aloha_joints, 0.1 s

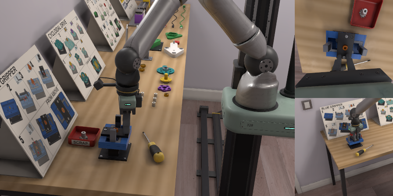R joints 79 38 32 101 -25 49 -137, 337 -434 89, 0 0 -100, -98 -19 0, 16. Torso joints 492. Camera 1626 -270 765, -91 -7 -40, -10 99 4
[1.377, 0.658, 0.551, 1.756, -0.442, 0.855, -2.388, 0.15, 0.492]

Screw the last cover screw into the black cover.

[1.376, 0.658, 0.551, 1.756, -0.442, 0.855, -2.389, 0.00, 0.492]
